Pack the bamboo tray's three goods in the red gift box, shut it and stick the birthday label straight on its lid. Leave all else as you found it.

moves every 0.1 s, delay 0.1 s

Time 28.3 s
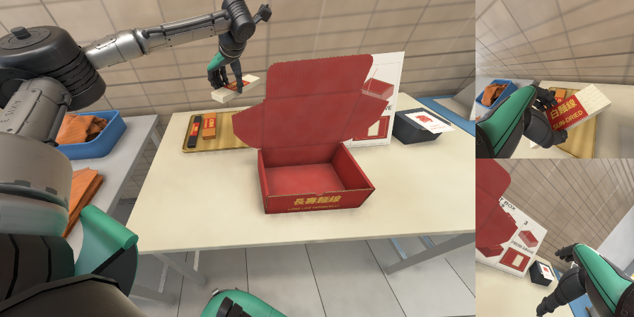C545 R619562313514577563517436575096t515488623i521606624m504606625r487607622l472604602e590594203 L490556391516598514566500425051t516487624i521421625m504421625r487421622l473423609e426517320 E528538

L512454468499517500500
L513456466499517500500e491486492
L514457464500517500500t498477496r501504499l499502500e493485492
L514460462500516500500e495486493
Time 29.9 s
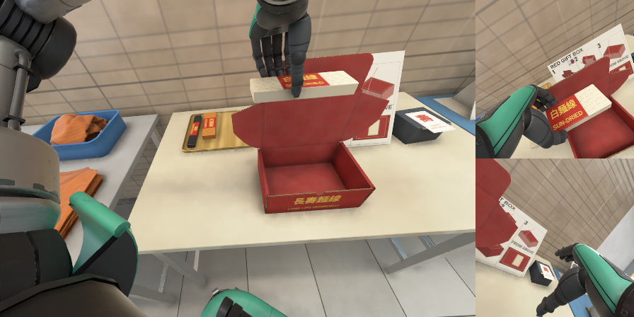C545 R619562313514577562517436575096t515488623i521606624m504606625r487607622l472604602e590594203 L523538330520598501505500400051t515487625i521421625m504421625r488422621l472423609e433506319 E528538

L518552489m501506499r500503500l501502500
L517552492e521513508
L516553495
L515551497
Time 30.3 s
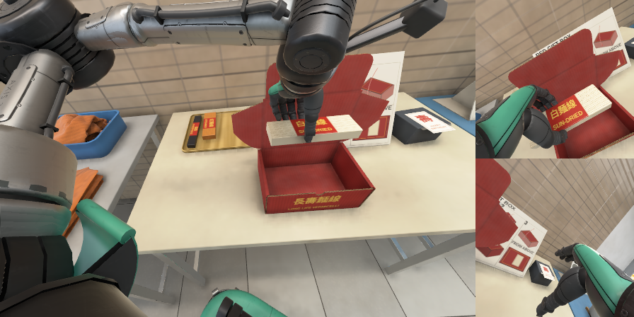C545 R619562313514577562517436575096t515488623i521606624m504606625r487607622l472604602e590594203 L531560326521598501505500400051t515487624i521421625m504421625r488422622l472423609e441512322 E528538

L514548499
L511538501500501500500
L507527501e508509503
L503514501
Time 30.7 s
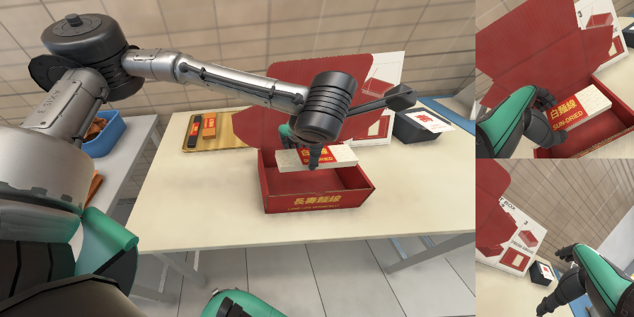C545 R619562313514577562517436575096t515488623i521606624m504606625r487607622l472604602e590594203 L536578326520598501504500400051t515487624i521421625m505421625r488421622l473423609e447519325 E528538

hold
hold
hold
hold
hold
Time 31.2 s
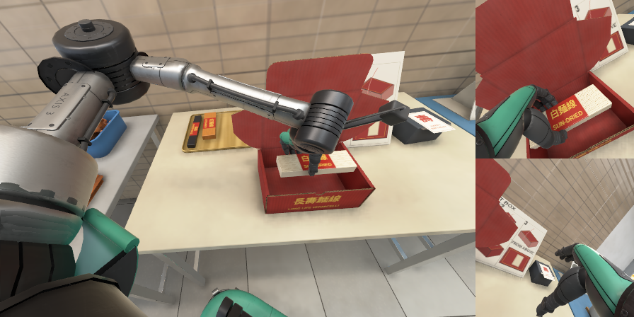C545 R619562313514577562517436575096t515488623i521606624m504606625r487607622l472604602e590594203 L537581326520598501504500400051t515487624i521421625m505421625r488421622l473423609e448519325 E528538

L500498500
hold
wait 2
L500510504
L501521509500499499500
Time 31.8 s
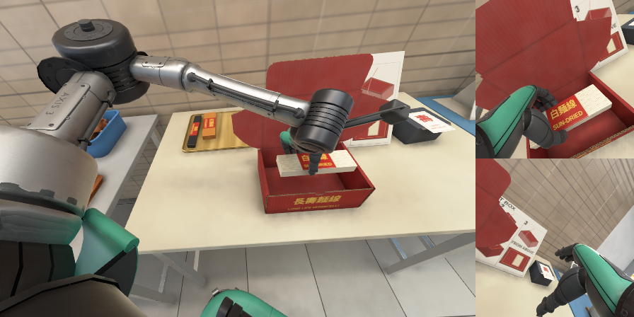C545 R619562313514577562517436575096t515488623i521606624m504606625r487607622l472604602e590594203 L537581326520598501504500400051t515487624i521421625m505421625r488421622l473423609e448520325 E528538

L501532509
L501535507e505515502
L500538505e505515502
L499536505e506516501
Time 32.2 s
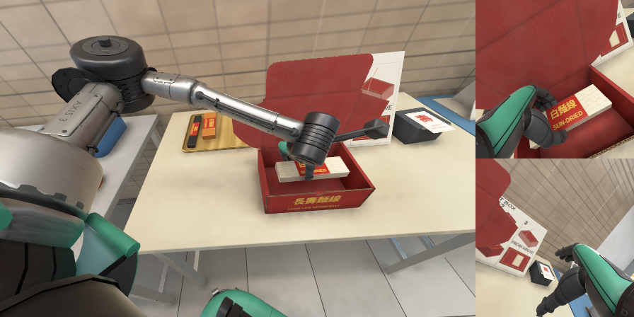C545 R619562313514577562517436575096t515488623i521606624m504606625r487607622l472604602e590594203 L537594330521598501505500400051t515487624i521421625m505421625r488421622l473423609e450526326 E528538

L499533504e505516501
L500527503e504513501
L499521501e504510500
L500514499
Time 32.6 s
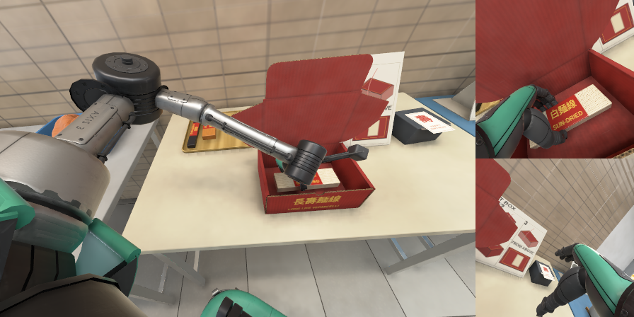C545 R619562313514577562517436575096t515488623i521606624m504606625r487607622l472604602e590594203 L537607331521598501505500400051t515487624i521421625m505421625r488421622l473423609e451532326 E528538

L500506500t500476495l499502500
hold
hold
hold
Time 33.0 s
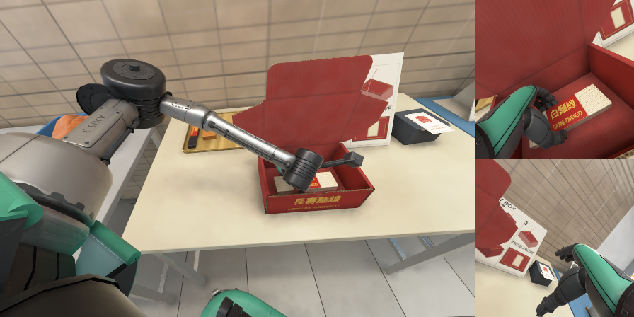C545 R619562313514577563517436575096t515488623i521606624m504606625r487607622l472604602e590594204 L537610332521598501505500400051t515487624i521421625m505421625r488421622l472423609e452533327 E528538

Lt500488499i500506500m500503500r500502500l500501500
Lt500500501i500499500m500500501r500499500l501500500
L499502500t500501500m500499500l500499500
L500501500t500501500i500498500m500498500r500498500l500498500
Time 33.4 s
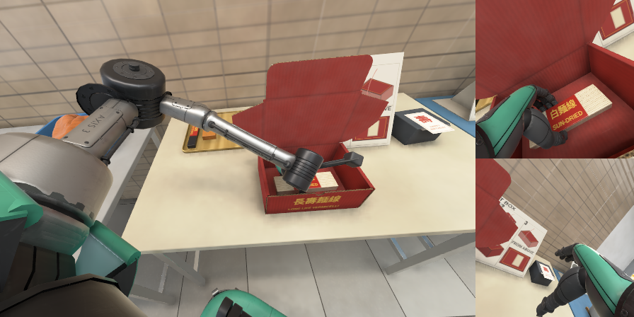C545 R619562313514577562517436575096t515488623i521606624m504606625r487607622l472604602e590594203 L537610332521598501505500400054t515489625i521420625m504420626r488421622l473422609e452533327 E528538

L500499499t500501500i500498500m500498500r500497500l499497500
L500496499t500502500i500497500m500497500r500497500l500497500
L499485497t500507500i500492500m500492500r500491500l500489500
L499471496l500488500
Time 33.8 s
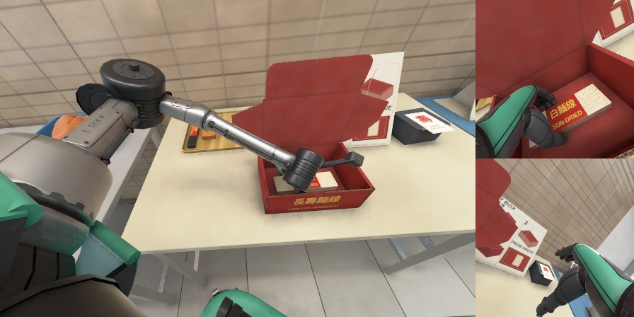C545 R619562313514577562517436575096t515488623i521606624m504606625r487607622l472604602e590594203 L537608331521598501505500400061t515492624i521416625m504416626r488416622l472416609e451532326 E528538

L500459494t500504500e495480499
L500451492e495476498
L499447493500497501500e497475497
L495446495500492501500l500499500e498475496
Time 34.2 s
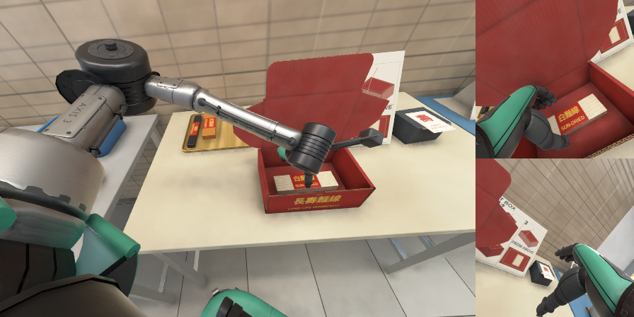C545 R619562313514577562517436575096t515488623i521606624m504606625r487607622l472604602e590594203 L537589328521598502507500400070t515496624i521411625m504411626r488410622l473410609e449523326 E528538

L488448498500487500500e497477495
L480450501500483500500e493479495
L473451505500480500500e488480494
Re500501500 L467455507500479501500e484476492
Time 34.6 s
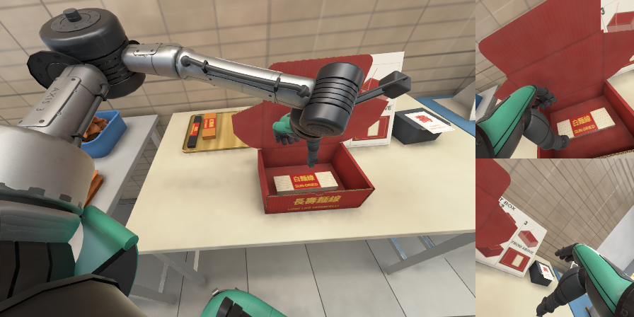C545 R619563313514577562517436575096t515488623i521606624m504606625r487607622l472604602e590594203 L529569329520598506528500404070t515496624i521411625m504411626r488410622l473409608e446515324 E528538

L462456510500479501500e478466486
L459462513499479501500e472462481
L457464520500479500500e470463477
L456470525500479500500e471470477
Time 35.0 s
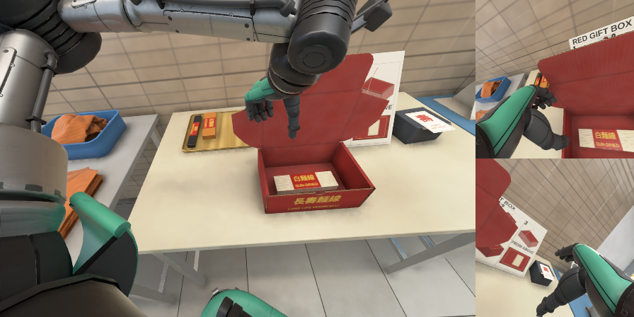C545 R619562313514577563517436575096t515488623i521606624m504606625r487607622l472604602e590594203 L513552334518598511554500416070t515496624i521411625m504411626r488410622l473409608e435500316 E528538

L456477531500479501500e475482482
L459484537500479501500e480493489
L463495543500479501500
L467502546500479500500
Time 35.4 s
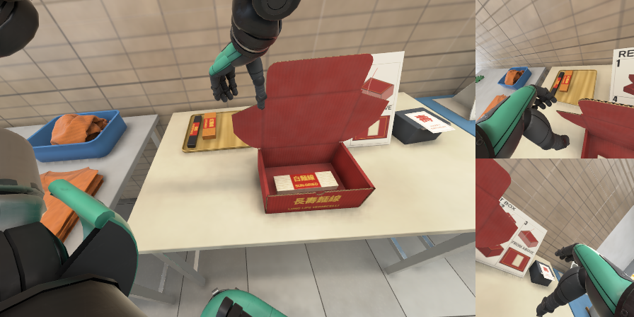C545 R619562313514577563517436575096t515488623i521606624m504606625r487607622l472604602e590594203 L497546348514598515576499435070t515496624i521411625m504411626r488410622l473408608e426497312 E528538

L470511549501480500500
L473517549501480501500
L476522549501480501500e510509509
L478526547501481500500e512509509
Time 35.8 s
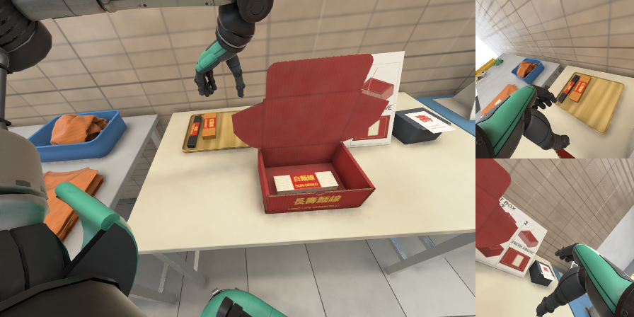C545 R619562313514577562517436575096t515488623i521606624m504606625r487607622l472604602e590594203 L485552368509598518591500459070t515496624i521411625m504411626r488410622l473408608e427502315 E528538

L479529546501482500500e514514511
L479532544501483500500e515521514
L478534543501483500500e518521514
L477536541501484500500
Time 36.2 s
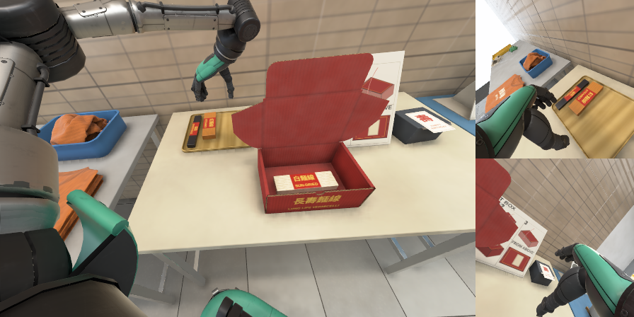C545 R619562313514577562517436575096t515488623i521606624m504606625r487607622l472604602e590594203 L476565386504598519598500483070t515496624i521411625m504411626r488410622l473408608e433508320 E528538

L477538539501485500500
L477539538501487500500
L477538536501489500500
L477536532501491500500
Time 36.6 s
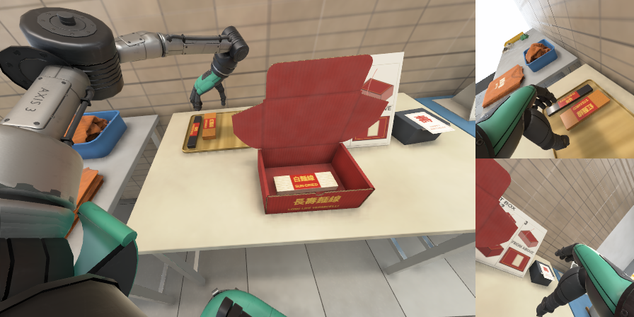C545 R619562313514577562517436575096t515488623i521606624m504606625r487607622l472604602e590594203 L466580401500598520600500502070t515496624i521411625m504411626r488410622l473408608e442519324 E528538

L481529525502494500500
L486521517502496500500
L493511509
hold
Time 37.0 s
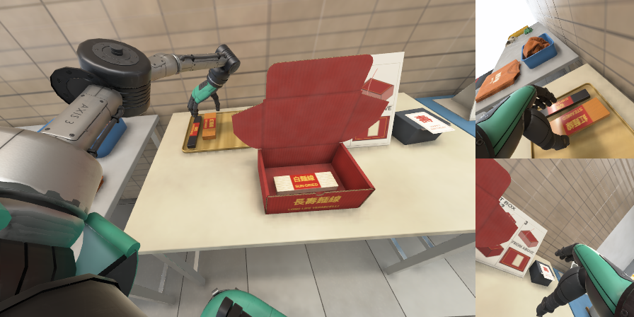C545 R619562313514577562517436575096t515488623i521606624m504606625r487607622l472604602e590594203 L459590408499598520600500509070t515496624i521411625m504411626r488410622l473408608e448527326 E528538

L500500501
hold
hold
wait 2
L499512501t500499500r500503500l500503501
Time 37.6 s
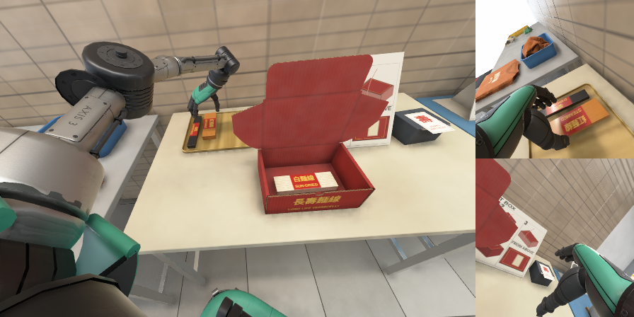C545 R619562313514577562517436575096t515488623i521606624m504606625r487607622l472604602e590594203 L459590409498598521600500509070t515496624i521411625m504411626r488410622l473408608e449527326 E528538

L499526502t500493500i500503500m500502499
L499533502t500498500i500502500m500502500r500501500
L499530502t500495500i500503500r500501500
L499525501t500501500i500501500
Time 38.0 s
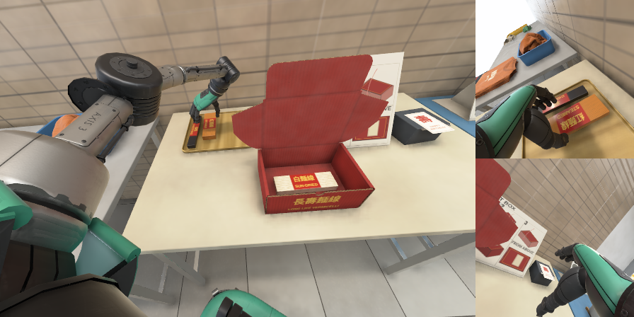C545 R619562313514577562517436575096t515488623i521606624m504606625r487607622l472604602e590594203 L459600410498598521600500509064t515492624i521413625m504413625r488413622l473411609e451534326 E528538

L499520500500500500500
L500516499
L501514499
L500508500
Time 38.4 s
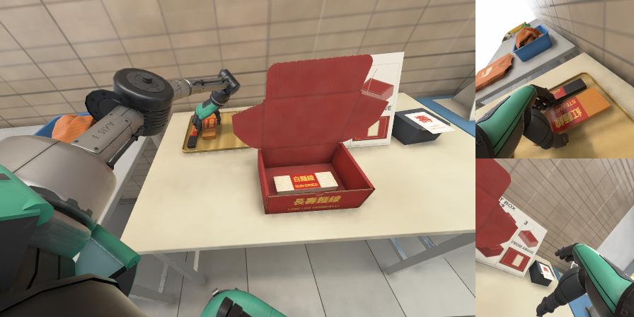C545 R619562313514577562517436575096t515488623i521606624m504606625r487607622l472604602e590594203 L459608410498598521600500509064t515493625i521414625m504413626r488413622l473411609e453538326 E528538

L500503500
hold
hold
L500500500t500498500i500503500m500503500r500502500l500502500
L500501500t500496500i500505500m500505500r500505500l500504500
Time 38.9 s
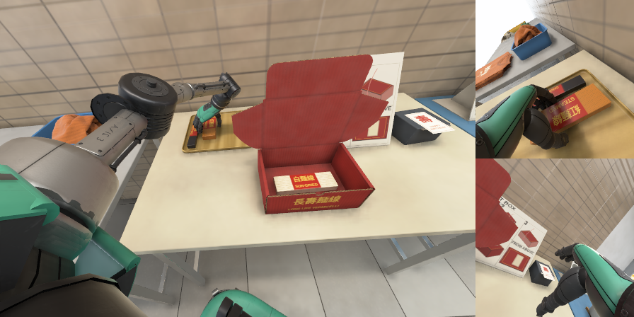C545 R619562313514577562517436575096t515488623i521606624m504606625r487607622l472604602e590594203 L459610410498598521600500509063t515493625i521415625m504414626r488414622l473412609e454539326 E528538

Lt500496500i500505500m500505500l500504500
L500498500t500496500i500499500m500505500r500505500l500504500
L500485500t500496500m500505500r500505500l500504500
L500469500t500496500m500505500r500505500l500504500
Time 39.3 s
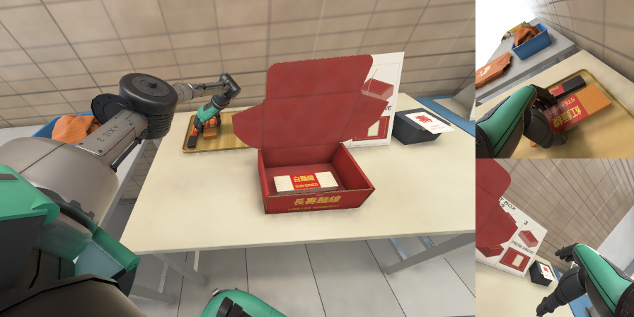C545 R619562313514577562517436575096t515488623i521606624m504606625r487607622l472604602e590594203 L459608410498598521600500509055t515488625i521416625m504420626r488420622l473418610e453538326 E528538

L502456498500504500500i500503500m500501499l500503500
L505451495500509500500t500489499i500509500m500502499r500503500l500503500
L509448490500515500500t501481497i499513499m500505499r500503500l500503500e468463496
L512447485499518500500t500498500i500502500m499504500r500505500e467461491
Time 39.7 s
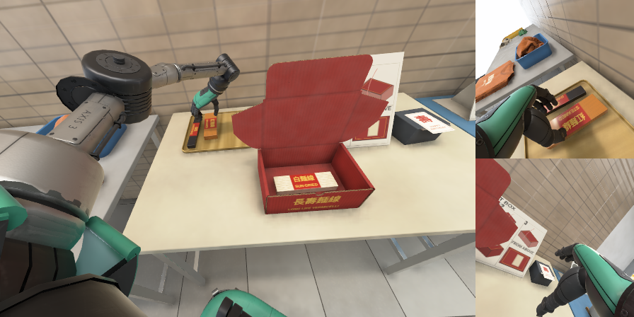C545 R619562313514577562517436575096t515488623i521606624m504606625r487607622l472604602e590594203 L461589408501598521600500497037t516476624i521424625m505424625r488425622l473422609e443525326 E528538

L515448479499520500500t499500501i500503500m499504501r500506500l500503500
L516449476499520500500t499501501i500504500m500504500r500505500l500504500
L518450474500520500500i500505500m500505500r500506500
L518451472500520501500t500496500i500505500m500505500r500506500l499504500
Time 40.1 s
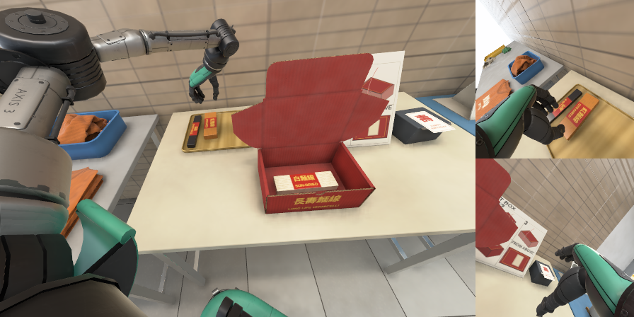C545 R619562313514577563517436575096t515488623i521606624m504606625r487607622l472604602e590594203 L468567399507598520595500469031t515475624i521429625m504430625r488432622l473426609e430513321 E528538

L519453470499520501500t500497500i500504500m500505500r500506500l499504500
L519455468499519500500t500497500i500505500m500505500r500506500l500504500e482483487
L520456467499519500500t500496500i500504500m500505500r500506500l500505500e483484486
L520457465499520500500i500504500m500505500r500506500l500505500e486485487
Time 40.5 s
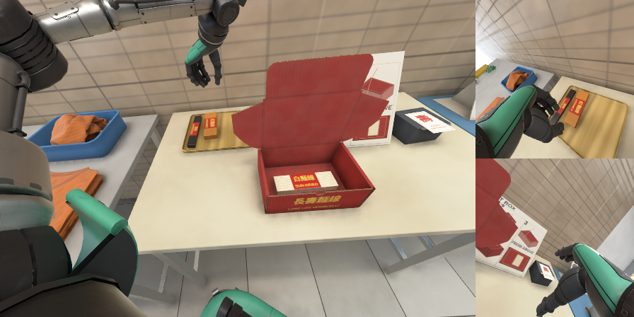C545 R619562313514577563517436575096t515488623i521606624m504606625r487607622l472604602e590594203 L477549386512598518583500444021t515471624i521434625m504436625r488440622l472432610e422506315 E528538

L521460464499520500500t500496500i500505500m500505500r500506500l500506500
L522461462499520500500t500496500i500505500m500505500r500506500l500506500
L522464460499520500500t500496500i500505500m500505500r500506500l500506500
L524466459499520500500t500496500i500505500m500505500l500506500
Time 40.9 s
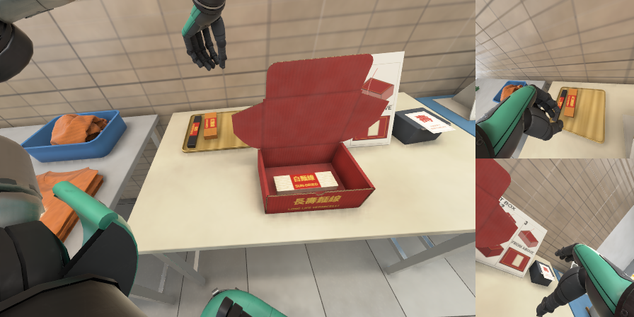C545 R619562313514577562517436575096t515488623i521606624m504606625r487607622l472604602e590594203 L486532370516598514563500422010t515466624i521440625m504442625r488447622l472439610e418502311 E528538

L525470457499520500500t500496500i500505500m500505500l500506500e498488492
L527474456499520500500t500496500i500505500m500505500l500506500e500487492
L529482454499520500500t500496500i500505500m500504500e502489494
L531491453499520500500t500495500i500505500e504492497
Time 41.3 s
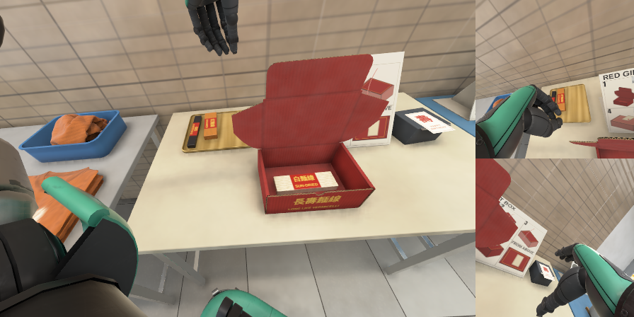C545 R619562313514577562517436575096t515488623i521606624m504606625r487607622l472604602e590594203 L497522352519598508539500408000t515461624i521446626m504448625r488449622l472446610e417497308 E528538

L533504455499519500500t500495500e507494500
L534516459499517500500t500493498i500505498m500502499e510495502
L533530466499513500500t501486494i499509496m500504498
L532539473499510499500t501486494
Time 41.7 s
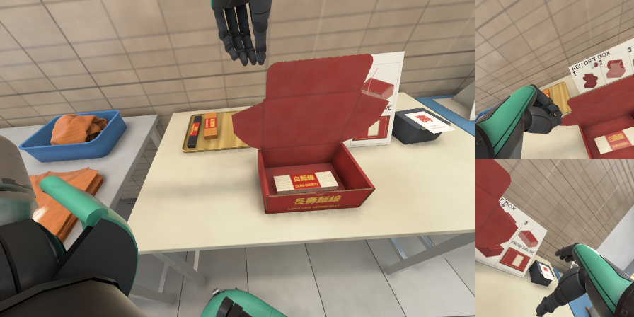C545 R619562313514577562517436575096t515488623i521606624m504606625r487607622l472604602e590594203 L511527335520598504516501401000t515457624i521449625m504450625r488449622l472447610e421495309 E528538

L530547481499507499500t501494498i500505498m500501499
L527551487499505500500t501498500i500504499m501500500e522504512
L525553492500503500500t501499499i500503499e524505512
L524553494500502499500e526507512
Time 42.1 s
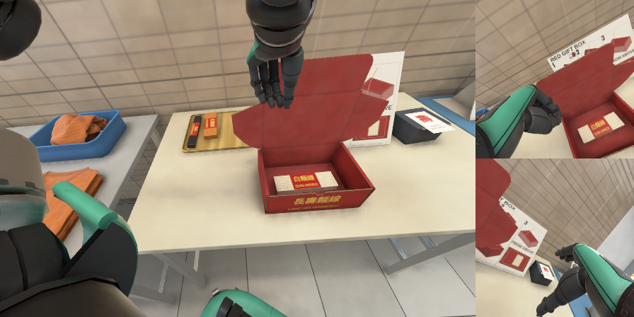C545 R619562313514577562517436575096t515488623i521606624m504606625r487607622l472604602e590594203 L522547329520598502508500400000t515458624i521448626m504450625r488449622l472447610e430497313 E528538

L523554496e530511513
L523554499500501499500t500497499e530512513
L522553500
L520550500500501500500
